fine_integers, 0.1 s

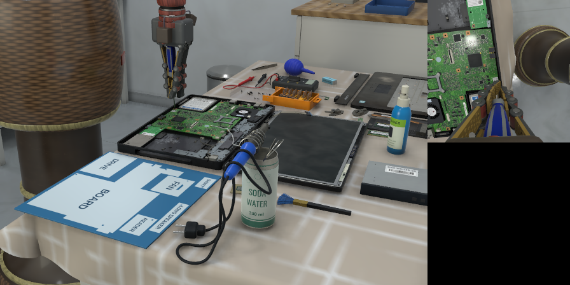R 346 -166 62, 0 0 -100, -88 48 0, 11. Base. Camera 416 -1443 457, 2 92 -39, 100 -2 1
34650,-16637,6207,15950,-27032,16,1058,0,0,0

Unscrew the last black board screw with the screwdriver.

34502,-16569,5590,20503,-23760,18,137,1,-9,1
